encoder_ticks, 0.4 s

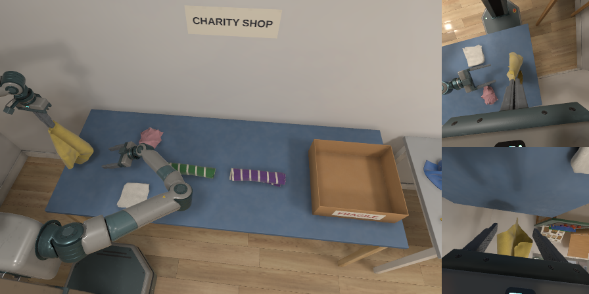R joints 65 54 -80 103 134 -43 -73, 569 -99 970, 0 91 -42, -100 0 0, 99. L joints 125 21 -100 91 123 -93 64, 564 62 1257, 0 0 -100, 8 100 0, 2. Torso joints 734. Base. Camera -92 -808 2245, 53 7 -85, 11 -99 -2
2782,2658,1134,3223,3568,1563,1220,99,3472,2290,915,3089,3443,988,2771,2,734,0,0,2048

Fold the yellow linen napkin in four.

2782,2658,1134,3223,3568,1563,1220,99,3472,2290,915,3089,3443,988,2771,3,734,0,0,2048
